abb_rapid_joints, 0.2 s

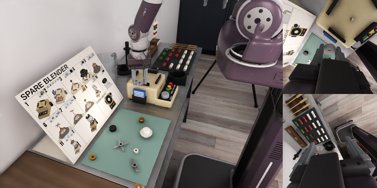R joints 63 10 12 118 0 39 42, 209 -475 370, 0 -1 -100, -97 25 0, 94. L joints -18 33 57 62 -1 28 -43, 441 64 145, -1 1 -100, -88 -47 0, 38. Torso joints 828. Base. Camera 156 784 632, 29 -76 -58, -93 -35 -1
T_ROB_R: MoveAbsJ [62.7,10.3,12.1,118.2,0.0,38.9,41.8], vmax, fine, tool0;
T_ROB_R: g_MoveTo 94.0;
T_ROB_L: MoveAbsJ [-18.2,32.5,57.1,62.5,-0.7,28.4,-42.8], vmax, fine, tool0;
T_ROB_L: g_MoveTo 38.1;
Set_torso [828.1];
Set_base [0.0,0.0,0.0];

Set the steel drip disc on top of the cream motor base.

T_ROB_R: MoveAbsJ [62.7,10.3,12.1,118.2,0.0,38.9,41.7], vmax, fine, tool0;
T_ROB_L: MoveAbsJ [-24.5,34.4,53.5,60.0,0.4,32.5,-37.5], vmax, fine, tool0;
T_ROB_L: g_MoveTo 0.0;
Set_base [0.0,0.1,0.0];
